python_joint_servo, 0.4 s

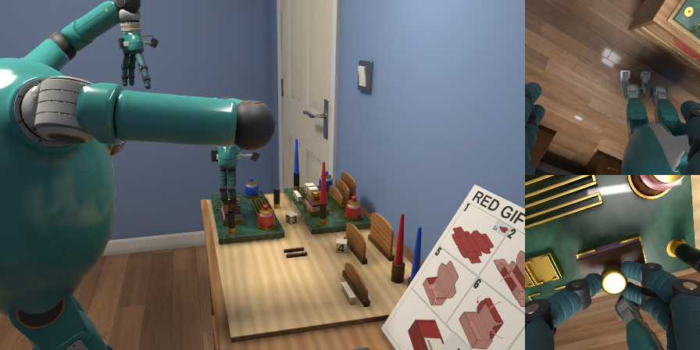R joints 76 52 -69 107 82 -88 -158, 421 -140 97, -2 -1 -100, -67 -75 2, 16, tips 0 -17 145, 12 16 146, -12 15 146. L joints 97 79 -50 112 -63 112 -27, 358 254 383, 0 -1 -100, 0 -100 1, 126, tips 0 75 145, 12 -74 147, -12 -74 147. Torso joints 485. Base. Camera -181 -1047 507, 59 75 -31, 78 -62 -3
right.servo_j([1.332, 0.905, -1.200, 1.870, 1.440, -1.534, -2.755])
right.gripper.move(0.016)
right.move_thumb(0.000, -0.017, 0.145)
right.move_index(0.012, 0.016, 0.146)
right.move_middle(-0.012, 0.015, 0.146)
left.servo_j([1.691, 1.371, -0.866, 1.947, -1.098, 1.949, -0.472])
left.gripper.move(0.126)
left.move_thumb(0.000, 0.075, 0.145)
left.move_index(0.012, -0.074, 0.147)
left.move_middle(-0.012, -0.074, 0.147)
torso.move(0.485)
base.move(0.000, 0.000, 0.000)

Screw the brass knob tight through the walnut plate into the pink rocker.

right.servo_j([1.297, 0.902, -1.157, 1.868, 1.425, -1.553, -2.077])
right.gripper.move(0.001)
right.move_thumb(0.000, -0.008, 0.141)
right.move_index(0.012, 0.009, 0.144)
right.move_middle(-0.012, 0.008, 0.143)
